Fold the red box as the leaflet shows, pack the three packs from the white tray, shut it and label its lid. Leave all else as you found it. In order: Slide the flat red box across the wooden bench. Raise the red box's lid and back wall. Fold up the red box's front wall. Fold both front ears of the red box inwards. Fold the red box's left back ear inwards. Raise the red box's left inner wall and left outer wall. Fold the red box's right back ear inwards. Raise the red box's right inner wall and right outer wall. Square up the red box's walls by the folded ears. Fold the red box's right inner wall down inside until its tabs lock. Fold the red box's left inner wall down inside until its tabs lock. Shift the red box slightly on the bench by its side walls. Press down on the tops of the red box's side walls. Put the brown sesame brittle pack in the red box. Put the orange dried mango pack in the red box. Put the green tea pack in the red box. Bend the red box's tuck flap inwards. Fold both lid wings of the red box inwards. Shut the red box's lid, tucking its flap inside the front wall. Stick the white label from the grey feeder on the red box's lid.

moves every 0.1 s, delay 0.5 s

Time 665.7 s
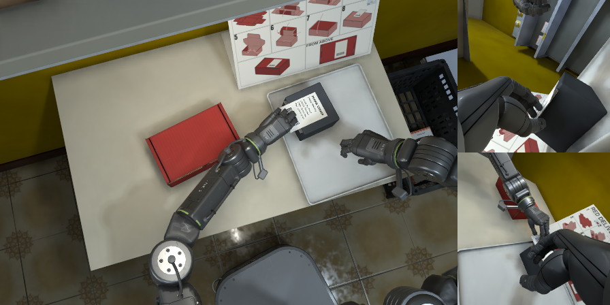C577 R578723298500600500415500553026t513520604i520559605m505559605r492534556l482533550e661691248 L543746328543566562436571470009t513473605i520451606m505454606r492466556l482468550e473710235

L504487500l500500498e502496503
L508479502t501494498i499504499e504492504
L514471505t501493498i499503499m499503499r500499498l500499498e508489505
L519465507t501493498i499503499m499503499e513484507
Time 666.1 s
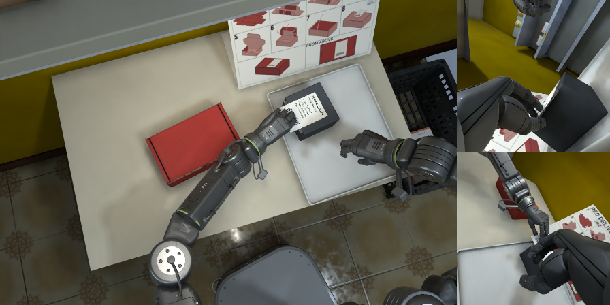C577 R578723298500600500415500553026t513520604i520559605m505559605r492534556l482533550e661691248 L543746328543565562436571470006t513471605i520452606m506454606r492466555l482467550e473710235

L523461509t501493498i499504499m499504499r500500498l501499498e520478511
L526458511t501492497i499505498m500505498r500500498e525473511
L527456511t502491497i499506498m500506497r500500498l500500498e527471510
L526455511t502489496i499506498r500499498l500500498e528471508
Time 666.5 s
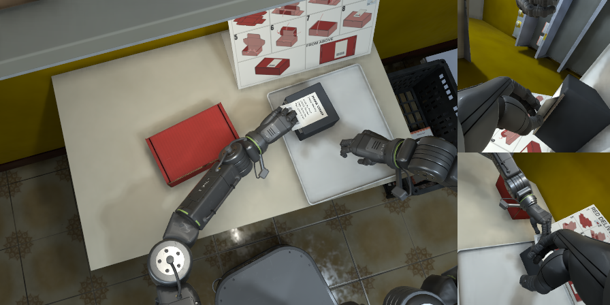C577 R578723298500600499415500553026t513520604i520559605m505559605r492534556l482533550e661691248 L545742329543566562436571470000t513467603i520456604m506457604r492466553l482467548e473707236

Re500502501 L520463508r500499498e524477505
L512476504t501489496i499506498m499506497l500499499e515485503
Lr500499498l500499499e508494502
hold
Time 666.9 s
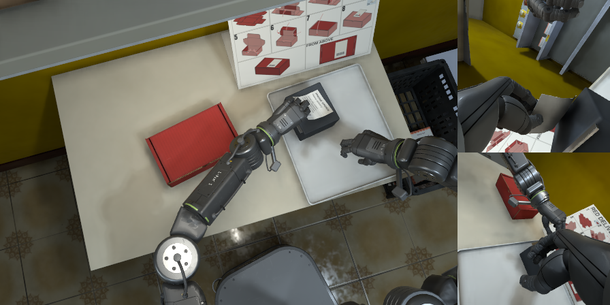C577 R578723298500600500415500553026t513520604i520559605m505559605r492534556l482533550e661691248 L553729333543566561436571469000t513466603i519456604m505458605r492466550l482466546e480699239

Lt501488496i499507497
hold
hold
hold
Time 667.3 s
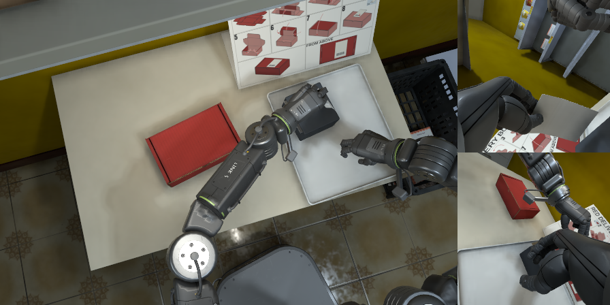C577 R578723298500600500415500553026t513520604i520559605m505559605r492534556l482533550e661691248 L559719336543566562436571469000t513466603i519457605m506458605r492465548l482466544e485693241

hold
L499499497
hold
hold
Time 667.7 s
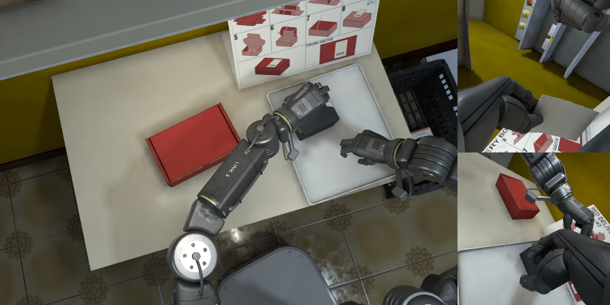C577 R578723298500600500415500553026t513520604i520559605m505559605r492534556l482533550e661691248 L559718336543566562436571469000t513466604i520457605m506458605r492464547l482465543e485693241

hold
L490501494501493500500
L480501490503486500500
L470501487504481500500
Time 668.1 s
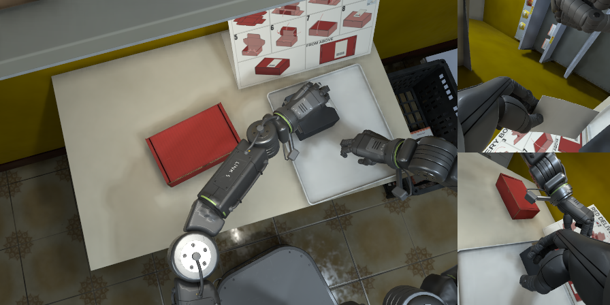C577 R578723298500600500415500553026t513520604i520559605m505559605r492534556l482533550e661691248 L559718336543566562436571470000t513466604i521457605m506458605r492464547l482465543e485693241

L465499486504479500500e471562480
L463499487505477499500t502486494i497508496m498508496e481561478
L463499487505477499500t502484493i497509496m498509496e489557478
L463499487505476499500t503482492i497510496m499510495e495552478
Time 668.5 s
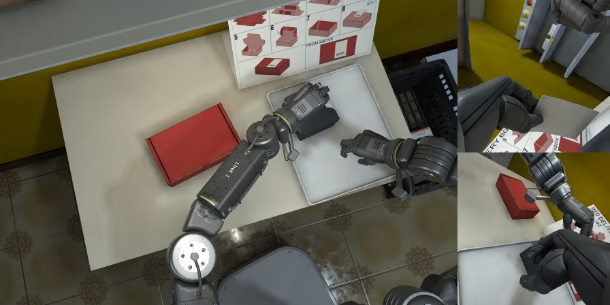C577 R579723298500600500415500553026t513520604i520559605m505559605r492534556l482533550e661691248 L558719335541565564437571468000t513466604i521457605m506458605r492464547l482465543e480697240

L463500487505476500500e499546479
L463500487505476500500i496509495
R497499500 L464500487505476499500i496509495
R485499506 L465500487505476499500
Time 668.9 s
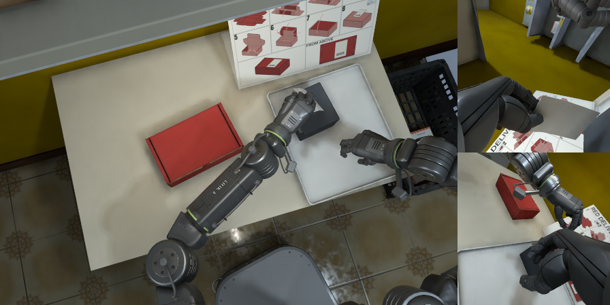C577 R578723298500600499415500553026t513520604i520559605m505559605r492534556l482533550e661691248 L548719331527563573445572458000t513466604i520458604m506457605r492464547l482465543e473712235

R470500513500498500500 L466501487505477499500
R455501521500497500500 L466501488505477500500
R446502526501496500500 L466502488505477500500
R441502528501495500500e455499554 L466501488505477500500e509516490
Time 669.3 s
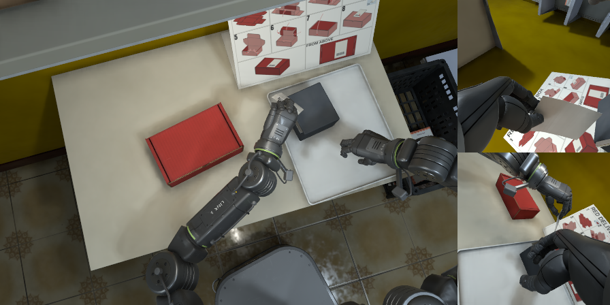C577 R578723298500600499415500553026t513520604i520559605m505559605r492534556l482533550e661691248 L534719327505559581459575448000t513466604i519458604m507458605r492464547l482465543e472730226

R439501528501495500500e451498551 L467501487505477500500e508513492
R438501528501495500500e448497547 L467500488505477500500e508511494
R438501528501496500500 L467500488505476499500e509510495
R438501528501496501500 L467500488505477499500
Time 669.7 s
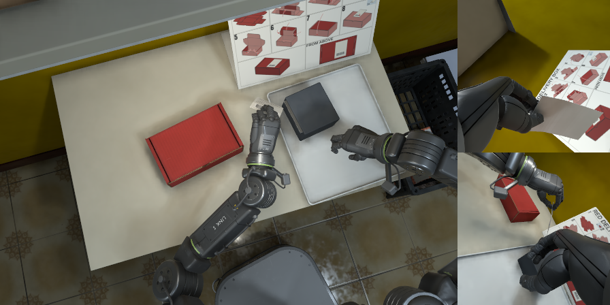C577 R569723302500600499414500551026t513520604i520559605m505559605r492534556l482533550e653691261 L522719324484554582473578443000t513466604i520458604m507458605r492464547l482465543e474739221

R438501528501495501500 L467500488505477500500
R438502528501495501500 L467501489504477500500
R438502528501495501500 L467501489504477500500
R438501529502496501500 L468502489505477500500
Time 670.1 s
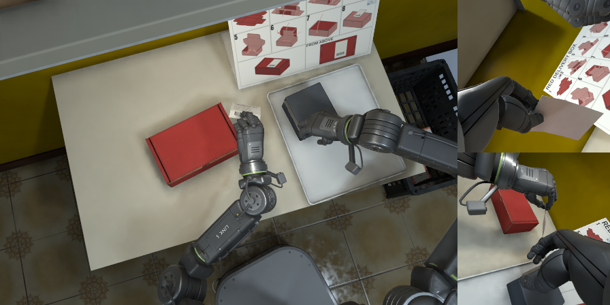C577 R549724312500600499411501546026t513520604i520559605m505559605r492534556l482533550e637691277 L510719320463550578488581442000t513466604i521458604m507458605r492464547l482465543e476743218

R440501528502496501500 L470506489505478500500
R444501525502496500500 L478515488504482500500
R452501521501496500500 L486522488502487500500
R468501514 L493519491
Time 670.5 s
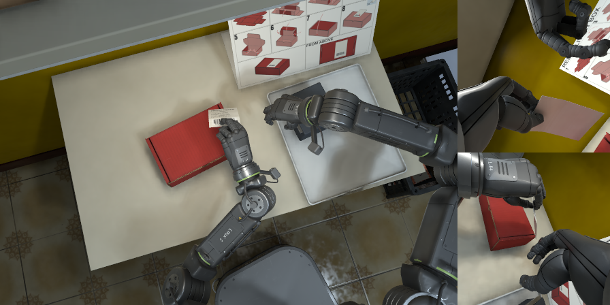C577 R529725321500600498409501541026t513520604i520559605m505559605r492534556l482533550e617691287 L498720316444547569504584445000t513466604i521458604m507458605r492464547l482465543e478745217

R483500507 Lt502488495i497506497m497506496
hold
L501501498
Li498507497
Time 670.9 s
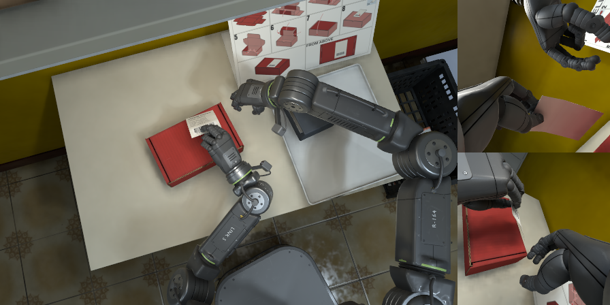C577 R510726330501600499407501536026t513520604i520559605m505559605r492534556l482533550e596692291 L488722312430544556516586452000t513466604i521458604m507458605r492464547l482465543e481748216

hold
hold
L500499499
R499499499
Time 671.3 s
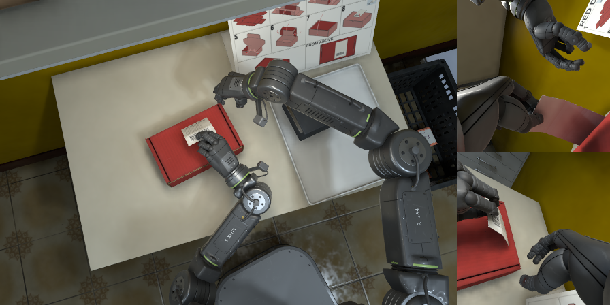C577 R504726333501600499406501535026t513520604i520559605m505559605r492534556l482533550e591692291 L487726310428544553518586453000t513466604i519457604m504458605r492464547l482465543e481749215

hold
hold
hold
R491501494 L499510499500501500500i499508496m501506497e506507493
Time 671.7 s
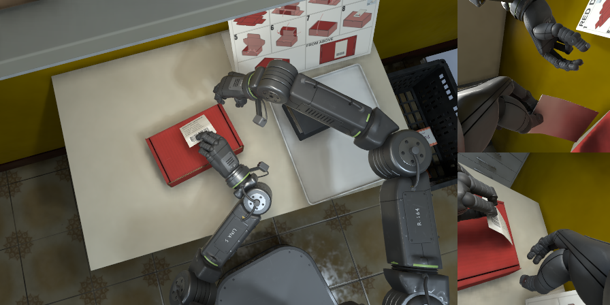C577 R504726333500600499406501535026t513520604i520559605m505559605r492534556l482533550e591692291 L487727310428544553518586453000t513466603i519457605m504458605r492464547l482465543e481749215

R482503489 L500520498500502501500t502489496e509513487
R471506484 L501525495e509515485
R466508481e475499498 L503524492e506513486
R463511479 L504521490e508512486
R464514479 L505520489e507511486
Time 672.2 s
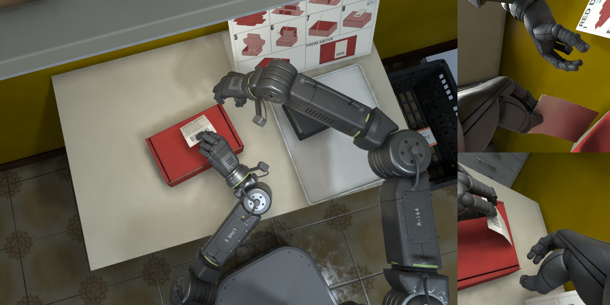C577 R504726333500600499406500535026t513520604i520559605m505559605r492534556l482533550e591692291 L487727310428544553518586453000t513466603i519457605m504458605r492464547l482465543e482749214

R468519479 L504519490e508510487
R473524481 L504517492e508509489
R478525483 L503514494
R483524487 L502511495
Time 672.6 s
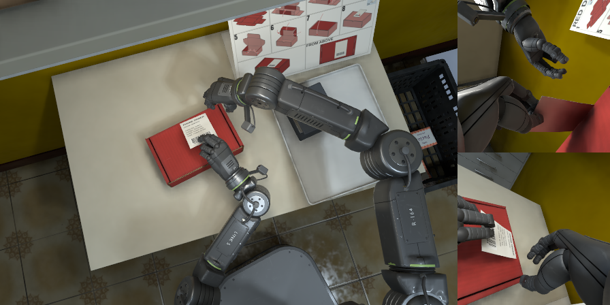C577 R497728330500600499406501535026t513520604i520559605m505559605r492534556l482533550e585692291 L487733309428544554516586452000t513466604i520458604m506458605r492464547l482465543e484753211

R489524490
R496525494 Lm499505498
R499522496
R500517497
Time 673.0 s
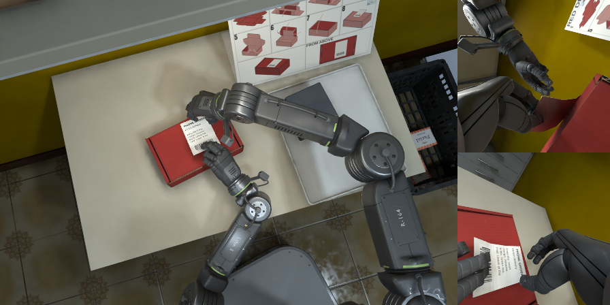C577 R485735323501600499406501535026t513520604i520559605m505559605r492534556l482533550e576694290 L489741306428544555516586452000t513466604i520458604m506458605r492464547l482465543e487757206

R500510498
hold
Rm500500501 Lt501486494i497508497m499507496
Lt501483493i497509496m499508495
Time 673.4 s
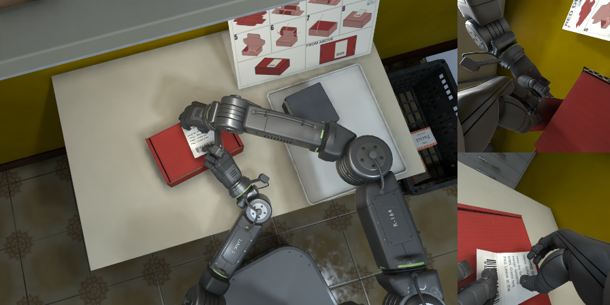C577 R481743320500600499406501535026t513520604i520559605m505559605r492534556l482533550e574698289 L489743306428544555516586452000t513466604i520458604m506458605r492464547l482465543e487758205

Lt501481492m498509495
Li498510495
R501504499500500500500t499501500 Lt501491497i499505498m499504498
Rm500501501 L500499498t501500500i499500500m502501500
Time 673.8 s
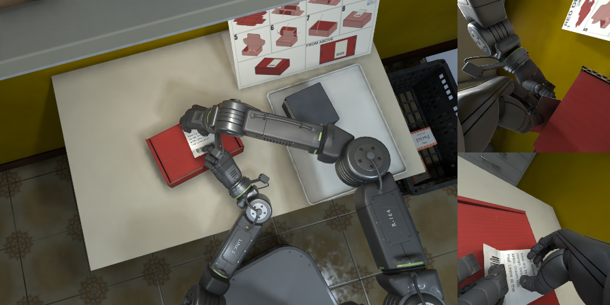C577 R481746320500600500406500535026t513520604i520559605m505559605r492534556l482533550e574699289 L489743306428544554516586452000t513467604i520458604m506458606r492464547l482465543e487758205

L501499498t500501500i499499500m503499500
Rt499502500 Lt500502500i499498500m501498500
Lt500502500i500497500m501497500
Lt500502499i500496500m501497499
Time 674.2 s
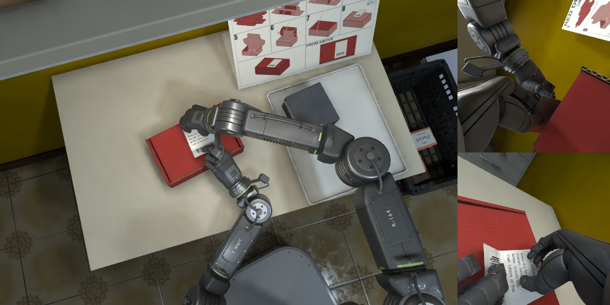C577 R481746320500600500406500535026t513519604i520558605m505558605r492534556l482533550e574699289 L489743306428544554516586452000t513466604i520459604m504458606r492464547l482465543e487758205

Lt499509499i500490500m500488499r500500502l500500501
Lt499512500i500489501m499488500r500501503l500502504
Lt499512500m499490500r500502506l500501503
Rm500501501 Lt499509500i501495501m499496500
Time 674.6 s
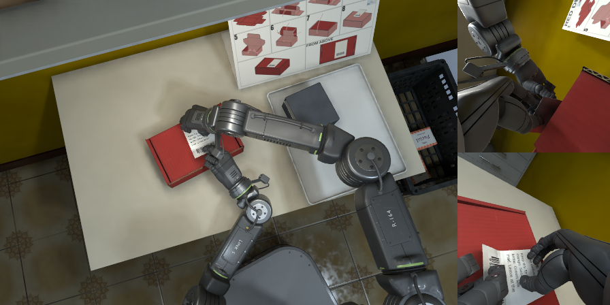C577 R481746319500600500406500535026t513519604i520559605m505558605r492534556l482533550e574699289 L489743305428544554516586452000t513469604i519457604m507456606r492464547l482465543e487758205

Rm500502502 Lm499499500r500500503l501501503
Lt498506500r500500502
Lr500500502
Ll500500502
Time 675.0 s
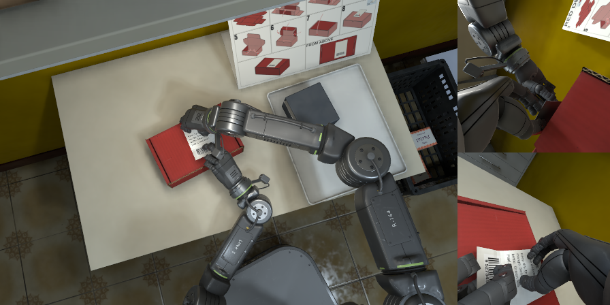C577 R481746320500600500406500535026t513520604i520558605m505558605r492534556l482533550e574699289 L489743305428544555516586452020t514479604i519447605m507445605r492465549l482466545e487758205

Rm500503502 Lr500500501
Ri501501501 L500500498
hold
Rt500500501 L501500498t498505501
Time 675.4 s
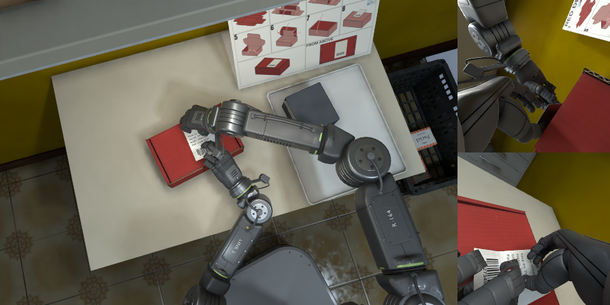C577 R481746319499600500406499535025t512521604i520558605m505558605r492534556l482533550e574699289 L489742306428544555516586452025t513481604i520444605m505443605r492466554l482468549e487757205

Rt501499500m500504502 L502496493
L505489484
L497482478e504510483
L481477476t500497500e496510479
Rm500504502 L464476476t501494500e484508478
Ri500501500 L455475477t501493500e473504480
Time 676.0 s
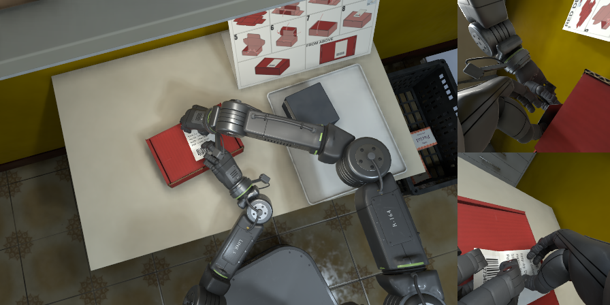C577 R481745320499600500406499535025t512521605i520558606m505558605r492534556l482533550e575699289 L490742305428544555516586452026t513482604i520444605m505443605r492466555l482467550e488758205

R501501499m500504502 L453476478e469501482
R502495498500502499500 L456478480
R505491492500505499500 L466483484
R510487482500510500500 L480489489
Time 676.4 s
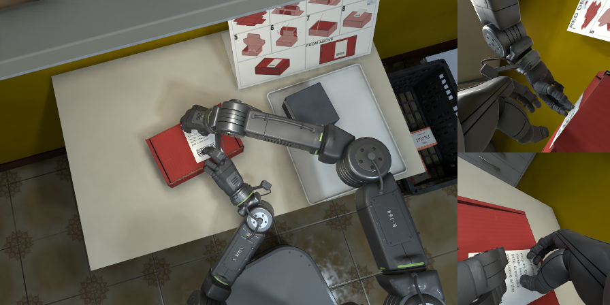C577 R481745320499600500406499535026t513520604i520558606m505558605r492534556l482533550e575699289 L489738300429544555516586452029t511485605i520444605m505443605r492466555l482467550e488760201

R515489474500515500500m500499499 L491494494
R518495470500517500500i500499500m500497498 L498497497
R516504473499516500500e515496502
R511509481499513500500e508499501 Le499499501
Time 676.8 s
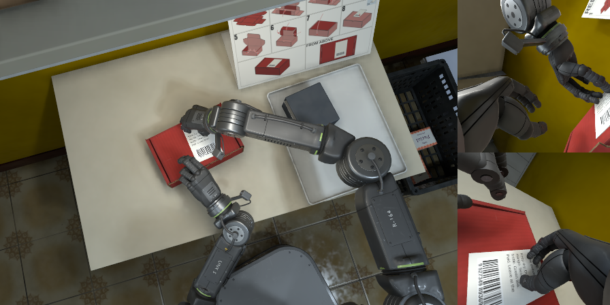C577 R482745319500600500407500536027t513520604i520559606m505560606r492534556l482533550e575699289 L473729292429544555516586452022t512478605i520444605m505443605r492466555l482467550e477761193

R506511488
R503511494500504499500
R501507497
hold
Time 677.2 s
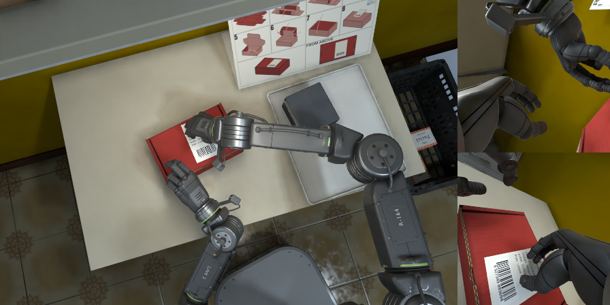C577 R486742312500600501413499550027t513520604i520559606m505560606r492534556l482533550e582696291 L469727290429544555516586452022t512478605i520444605m505443605r492466555l482467550e476760192

hold
hold
hold
hold
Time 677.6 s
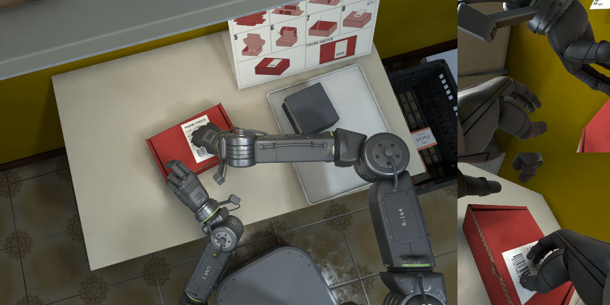C577 R488746308500600500418500558026t513520604i520558606m505559605r492534556l482533550e583696291 L469727290428544554516586452022t512478605i520444605m505443605r492466555l482467550e475760192

L500500500
hold
Ri500501499 L500500500
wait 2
Rm500500501
Ri500500501
R501499499t500496500i500504501m500504501 L500499499t500502500i500497500m500498500
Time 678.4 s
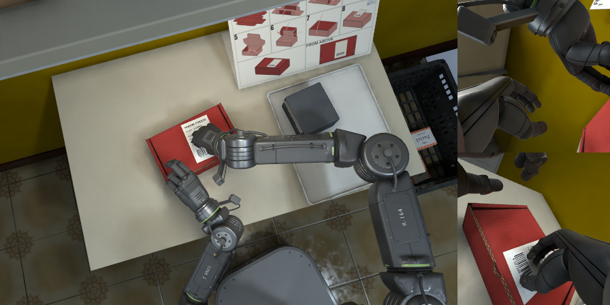C577 R488746308500600500418499558026t513520604i520559605m505559605r492534556l482533550e583696291 L469728290428544554516586452022t512478605i520444605m505443605r492466555l482467550e475760192

R503484499t500490500i500509500m500511501 L499496496t500508500i500491500m500492500
R508468500t500485500i500517500m500519501 L498491491t500513500i500486500m500487500
R523457502t500482500i500519500m500520500 L496487487t500517500i500483500m500483500
R540457503t500482500i500518500m500517499 L496484485t500518500i500483500m500482500
R554461505t500483499i500514499m500514499e552480499 L496484485t500519499i500483499m500482500
R559466506 L497485486t500515498m500485499
R557470506 L496487486
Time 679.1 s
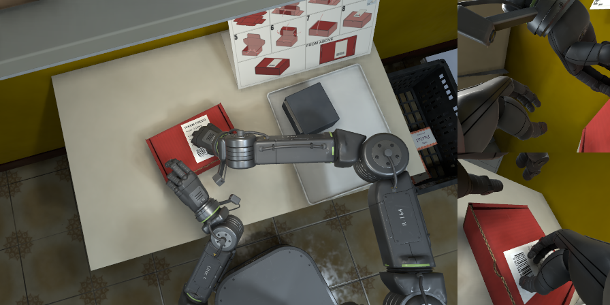C577 R488745308500600500418500558033t513517604i520562605m505562605r492534556l482533550e583696291 L469727290428544554516586452027t512480605i520441605m505441605r492466555l482467550e475761192

R550474505 L496488488i500495499m500496500
R534482503 L497492491
hold
hold
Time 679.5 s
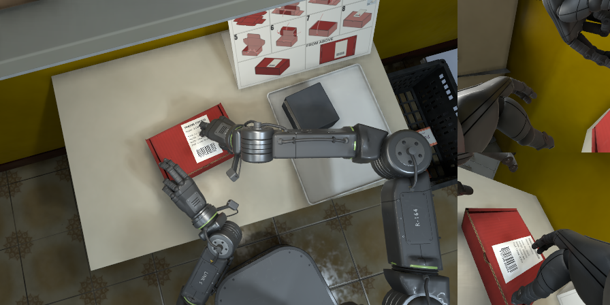C577 R501731310500600501418499558081t513493604i520587605m505587605r492534556l482533550e598689291 L468722286429544555516586452075t512504605i520417605m506417606r492466555l482467550e474761191

hold
hold
L500499499
hold
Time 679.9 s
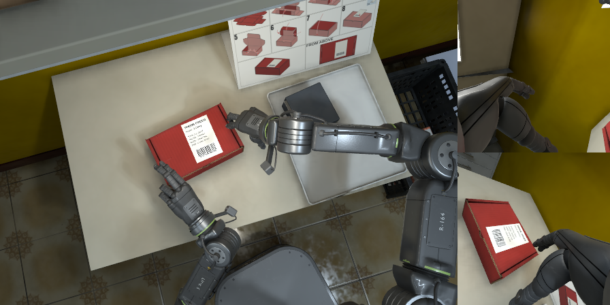C577 R516723311500600500418499558081t513490603i520589604m505590605r492534556l482533550e610686289 L467719282429544555516586452081t512510603i520410604m506410605r492466555l482467550e473761190

hold
L500499499
hold
hold
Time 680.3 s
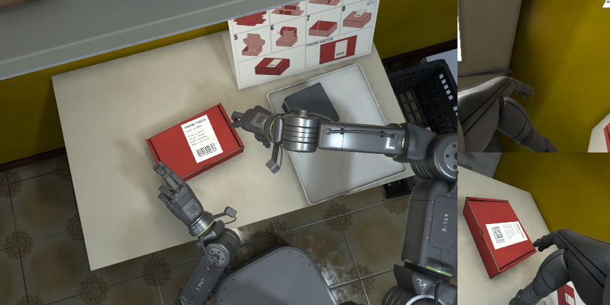C577 R517723312500600500418500558081t513490603i520589604m505590605r492534556l482533550e610686289 L467719282428544554516586452081t512510603i520410604m506410605r492466555l482467550e473761190

hold
hold
hold
hold
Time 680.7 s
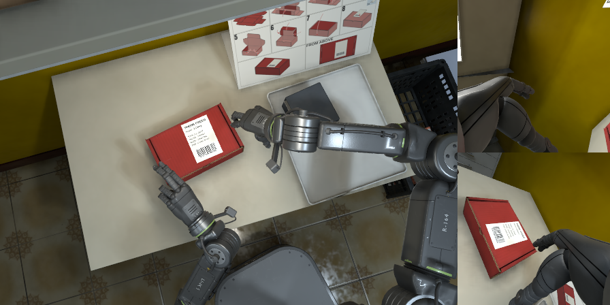C577 R517723312500600500418500558081t513490603i520589604m505590605r492534556l482533550e610686289 L467719282428544554516586452081t512510603i520410604m506410605r492466555l482467550e473761190

hold
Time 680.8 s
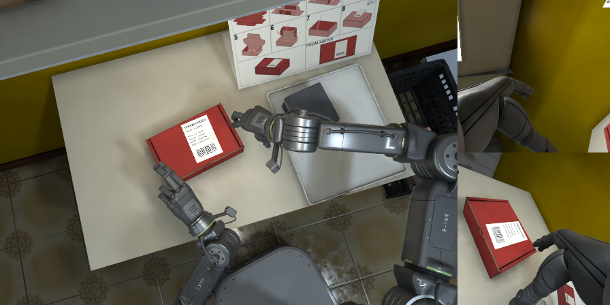C577 R517723312500600500418500558081t513490603i520589604m505590605r492534556l482533550e610686289 L467719282428544554516586452081t512510603i520410604m506410605r492466555l482467550e473761190

hold
hold
hold
hold
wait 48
done
